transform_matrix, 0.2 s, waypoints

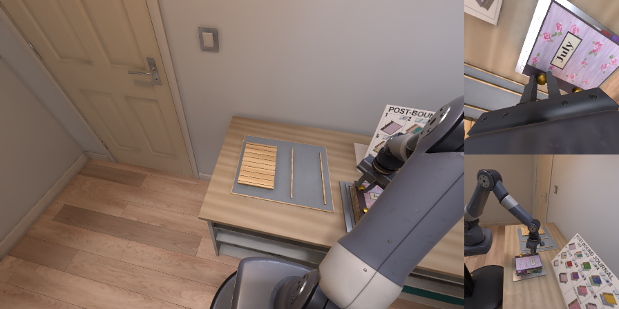R 493 -226 87, 1 -1 -100, -74 -68 0, 21. Base. Camera 16 170 731, 62 14 -77, 22 -97 0
matrix: 0.675 -0.737 0.006 0.493 -0.737 -0.676 -0.010 -0.226 0.011 0.002 -1.000 0.087; gripper: 0.021
base: 0.000 0.000 0.000

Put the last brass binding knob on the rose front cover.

matrix: 0.676 -0.737 0.006 0.493 -0.737 -0.676 -0.009 -0.225 0.011 0.002 -1.000 0.085; gripper: 0.000
